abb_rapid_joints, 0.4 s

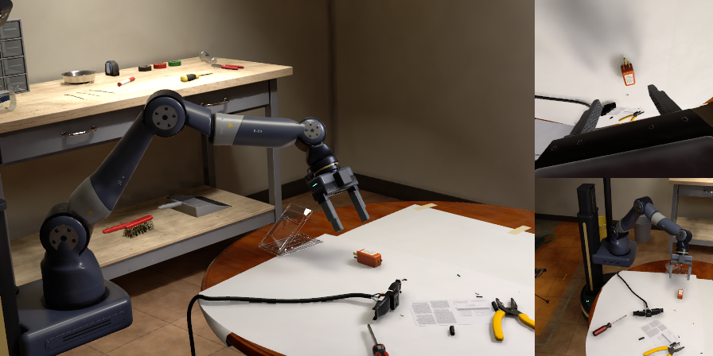R joints 38 48 49 -29 63 58, 524 -478 852, 1 -55 -83, 100 6 -2, 85. Torso joints 290. Camera -827 -1722 1503, 64 72 -28, 74 -67 -4
MoveAbsJ [37.6,48.1,49.2,-28.9,63.2,57.6], vmax, fine, tool0;
g_MoveTo 85.0;
Set_torso [290.4];

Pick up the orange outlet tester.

MoveAbsJ [38.2,51.7,46.6,-30.8,62.2,61.8], vmax, fine, tool0;
